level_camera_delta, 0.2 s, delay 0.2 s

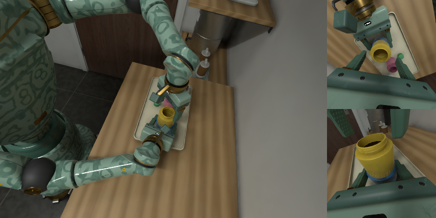R 93 604 345, 36 35 86, 92 0 -38, 72. L 90 508 345, 1 100 0, -55 1 84, 83. Base. Camera 643, 12 82 55, 99 -14 0

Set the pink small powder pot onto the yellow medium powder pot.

R500501500500500500491 L501465520499404500500 B500500500
